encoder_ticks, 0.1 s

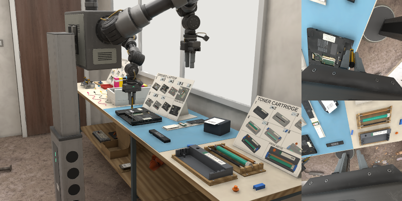R joints 128 40 -124 123 -69 20 -12, 449 -291 1242, 0 0 -100, -1 -100 0, 30. L joints 80 23 -121 122 -65 -26 -82, 351 179 957, 0 0 -100, -100 -3 0, 14. Torso joints 931. Base. Camera -498 -1609 1457, 47 85 -24, 88 -48 0
3506,2504,642,3446,1267,2274,1915,30,2958,2307,676,3438,1313,1754,1114,14,931,0,0,2048

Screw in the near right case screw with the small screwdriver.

3505,2504,642,3444,1267,2274,1914,30,2963,2305,666,3433,1326,1756,800,0,931,0,0,2048
